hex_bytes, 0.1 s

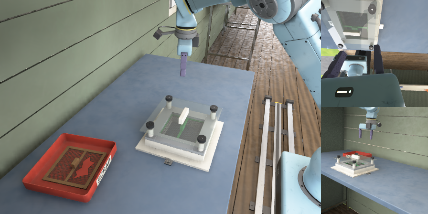R 78 346 744, 0 100 -1, 11 1 99, 72. Base. Camera 585, 0 58 81, 100 0 0

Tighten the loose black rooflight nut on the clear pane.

done
